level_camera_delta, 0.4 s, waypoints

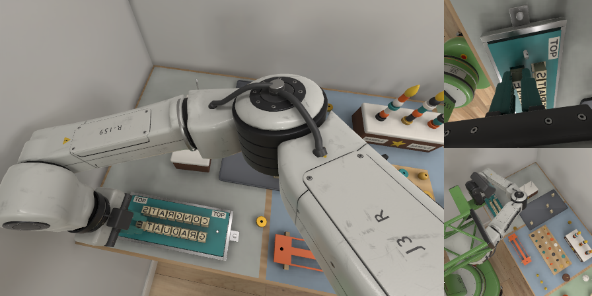R -192 497 50, 25 97 -4, 18 0 98, 15. Base. Head 11 64. Camera 1350, 0 90 43, 100 0 0

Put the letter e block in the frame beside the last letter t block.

R500504500500500503493 B500500500 E501500
